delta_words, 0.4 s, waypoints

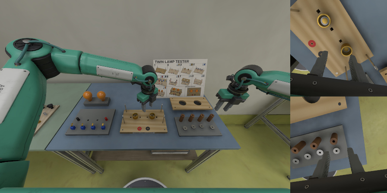R 422 411 352, 0 100 -1, 100 0 -6, 38. L 13 424 374, 0 100 0, 72 -1 70, 46. Base. Head 0 42. Camera 553, 0 67 74, 100 0 0

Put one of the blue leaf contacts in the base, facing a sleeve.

R right 0 L left 90 up 4 near 25 ccw 43 close 4 B500500500 E499500
